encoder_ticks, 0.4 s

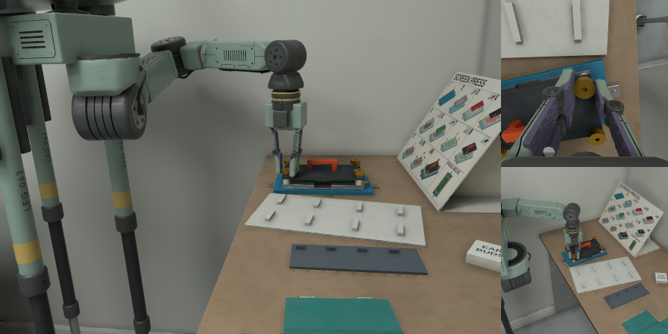R joints -107 103 82 128 74 88 -112, 505 240 64, 0 0 -100, -100 0 0, 23. Torso joints 605. Base. Camera 762 -627 339, -36 89 -29, 93 36 -4
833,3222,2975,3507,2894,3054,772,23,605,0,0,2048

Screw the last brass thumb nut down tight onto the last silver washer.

842,3164,2951,3505,2920,3108,1264,15,606,0,0,2048
